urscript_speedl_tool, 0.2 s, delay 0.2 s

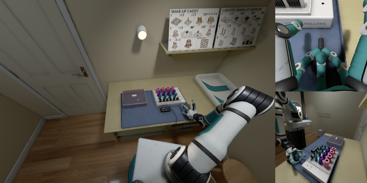R 499 849 481, -11 60 79, 65 65 -41, 53, tips 0 -73 147, 108 -35 132, 6 7 144, 12 -17 99, -9 -3 144. Base. Camera 869, 0 76 65, 100 0 0

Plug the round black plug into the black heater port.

speedl(in_tool([0.018, -0.025, -0.054, 0.02, 0.01, -0.14]), a=5)
rq_move(193)
set_thumb([0.000, 0.000, 0.000])
set_index([0.000, 0.000, 0.000])
set_middle([0.000, 0.000, 0.000])
set_ring([0.000, 0.000, 0.000])
set_little([0.000, 0.000, 0.000])
set_base([0.000, 0.000, 0.00])
